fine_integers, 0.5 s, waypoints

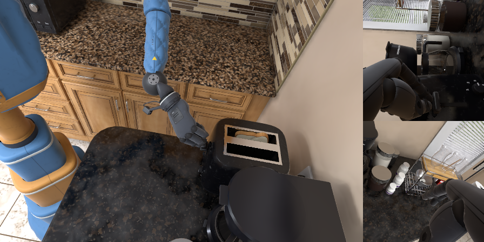R 430 43 417, 0 0 -100, 100 0 0, 96, tips 17 -13 122, 29 106 123, 6 107 125, -18 107 121. L 507 471 158, 53 58 -62, -83 50 -24, 0, tips 16 -40 124, 24 -51 125, 6 -44 69, -13 -41 62. Camera 723 180 700, -45 41 -79, 58 81 8
42992,4268,41652,-22194,-22210,30,9600,1682,-1269,12194,2906,10595,12350,560,10699,12462,-1797,10678,12109,50683,47133,15827,-12214,18940,2797,0,1629,-4018,12362,2378,-5060,12476,560,-4372,6950,-1325,-4067,6168

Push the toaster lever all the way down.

42981,4253,41656,-22196,-22210,8,9600,1682,-1267,12195,2905,10593,12350,560,10697,12462,-1797,10676,12109,50571,47055,10555,-12173,18943,2866,0,1732,-4232,12262,2379,-4785,12406,560,-4362,6995,-1313,-4016,6229
